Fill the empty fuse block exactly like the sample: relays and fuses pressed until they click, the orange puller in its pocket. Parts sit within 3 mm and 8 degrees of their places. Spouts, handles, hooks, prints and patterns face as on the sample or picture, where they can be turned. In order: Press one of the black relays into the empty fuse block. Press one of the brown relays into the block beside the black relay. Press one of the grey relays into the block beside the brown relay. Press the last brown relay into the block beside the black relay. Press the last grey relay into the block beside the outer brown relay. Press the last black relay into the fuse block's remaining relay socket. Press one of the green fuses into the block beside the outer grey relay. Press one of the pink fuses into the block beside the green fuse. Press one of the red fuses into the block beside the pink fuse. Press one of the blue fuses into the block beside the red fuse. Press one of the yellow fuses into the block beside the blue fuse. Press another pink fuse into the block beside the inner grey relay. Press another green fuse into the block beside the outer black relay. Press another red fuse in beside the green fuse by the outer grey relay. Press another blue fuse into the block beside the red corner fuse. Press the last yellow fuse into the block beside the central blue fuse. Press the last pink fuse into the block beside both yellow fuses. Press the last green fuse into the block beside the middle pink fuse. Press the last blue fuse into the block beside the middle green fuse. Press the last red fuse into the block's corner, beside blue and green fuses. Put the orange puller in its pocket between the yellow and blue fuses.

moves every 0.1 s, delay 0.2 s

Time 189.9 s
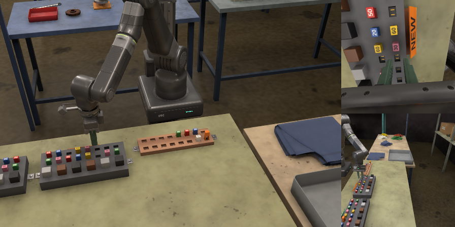C537 R437720508500600501477499597021e479599562

R554499518
R553499518
R553500518
R554500519
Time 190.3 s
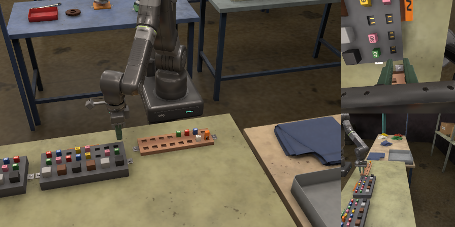C537 R457720514500600501477499597021e488595568

R554500518
R554500518
R553501518
R552504518
